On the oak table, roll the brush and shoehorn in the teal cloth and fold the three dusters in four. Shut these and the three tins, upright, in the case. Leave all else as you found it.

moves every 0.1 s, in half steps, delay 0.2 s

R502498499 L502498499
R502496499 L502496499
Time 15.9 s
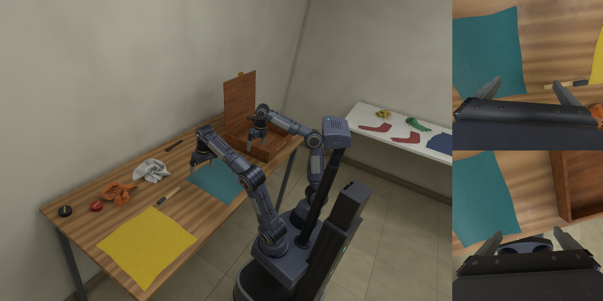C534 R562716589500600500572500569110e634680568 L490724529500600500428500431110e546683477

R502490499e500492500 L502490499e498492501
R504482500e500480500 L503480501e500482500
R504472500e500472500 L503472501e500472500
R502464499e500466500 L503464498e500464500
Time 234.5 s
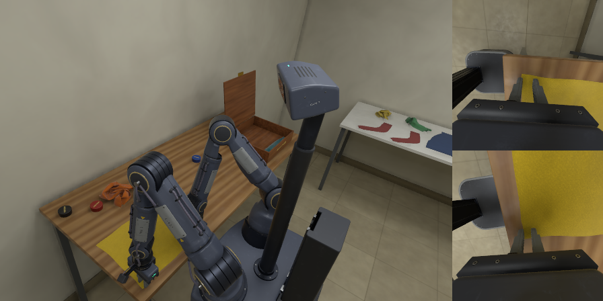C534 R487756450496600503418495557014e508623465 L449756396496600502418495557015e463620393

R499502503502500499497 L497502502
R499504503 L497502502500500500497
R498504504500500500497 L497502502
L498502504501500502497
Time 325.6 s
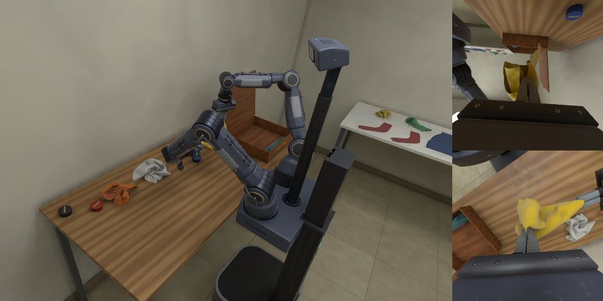C534 R510673570500600500415500447003e587611584 L487693546554527579418500557002e497620465

R514518515492520502500 L495470484480500514500
R513518514487522505519 L501470495480500514500
R514516515483524507500 L504470500480502514500
R514516515482524508531 L504470500480500514500
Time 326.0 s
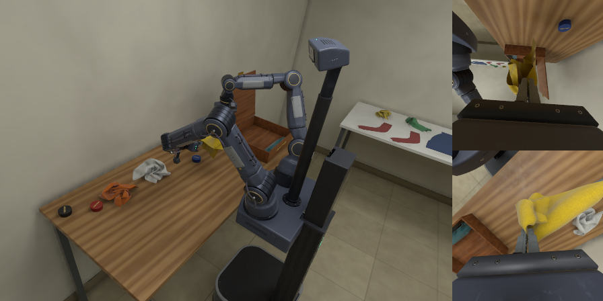C534 R512678573498600497408497462003e591610586 L485686541550546573417500557002e509611461

R514516515482524508500 L506472499480500514500
R513516514483522507516 L506472499482500513500
R514516515482522506500 L504470500482500513500
R512516516481522507511 L504470500479500512500
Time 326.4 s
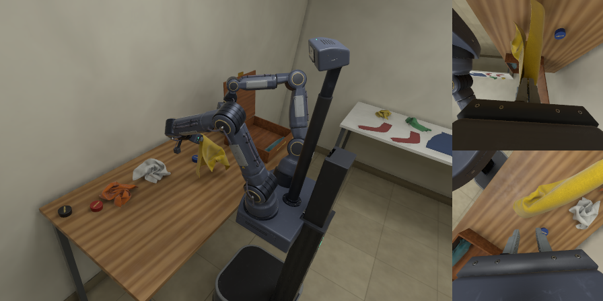C534 R514681576491598485403488480040e598610588 L486680541545561565418500557002e516608459

R512516516482522508500 L504470500479500512500
R513516514483522507500 L506472499482500513500
R510520510480518505500 L507476500485500511500
R508522507477514504500 L509480504487500510500
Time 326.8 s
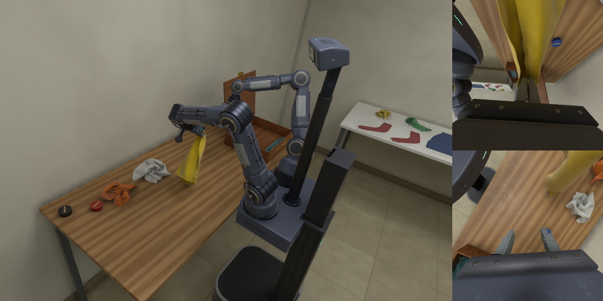C534 R516685579483595475402482496055e602610589 L486674541539573556418500557002e519606459

R507524505474512503500 L509482508489500509500
R507524505474512503500 L511482507488500507500
R507524505474512503500 L510482506488500507500
R507524505474512503500 L510482506489500509500
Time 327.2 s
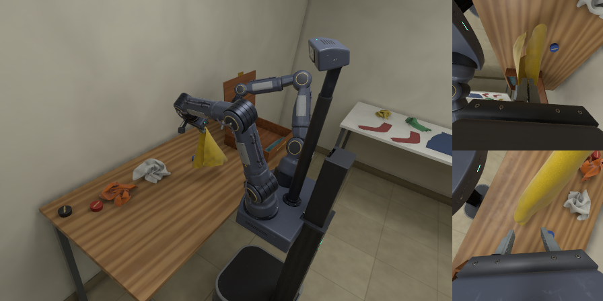C534 R518690581477589462403479511055e605611592 L487670542533581549417500556002e522605459

R507522505474512503500 L510482506489500509500
R508522507474512503500 L508482507488500507500
R507524508474512503500 L509482508488502507500
R507524508474512503500 L511482507489500509500
